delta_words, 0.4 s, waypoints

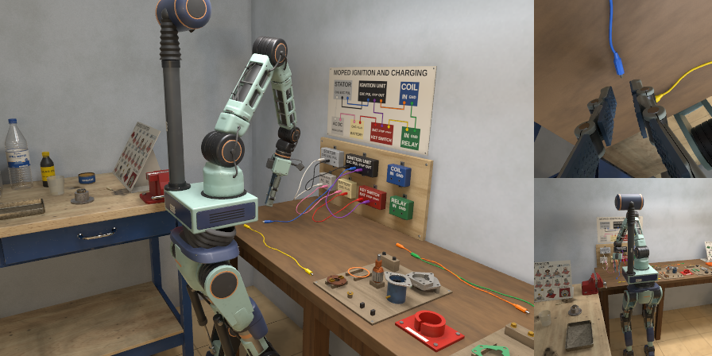R 11 501 1589, -27 96 -5, 17 0 -99, 21. Base. Camera 599, 0 25 97, 100 0 0

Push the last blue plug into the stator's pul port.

R left 1 down 77 cw 2 B500500500
